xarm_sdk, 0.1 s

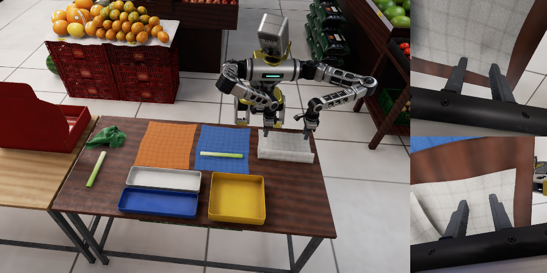R 301 -26 40, 6 -1 -100, -99 9 -6, 33. L 319 197 40, 6 0 -100, -99 9 -6, 36. Base. Camera 1411 -358 1159, -69 -1 -72, -1 100 0
right.set_servo_cartesian([300.9, -26.4, 40.2, -176.3, -0.2, -95.3])
right.set_gripper_position(258)
left.set_servo_cartesian([318.6, 196.9, 40.4, -176.4, 0.1, -95.4])
left.set_gripper_position(275)
base.move(0.0, 0.0, 0.0)

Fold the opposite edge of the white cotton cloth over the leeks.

right.set_servo_cartesian([279.3, -22.5, 30.5, -179.8, 0.0, -95.4])
left.set_servo_cartesian([297.1, 201.8, 30.4, -179.6, 0.2, -95.0])
base.move(0.1, -0.1, 0.0)
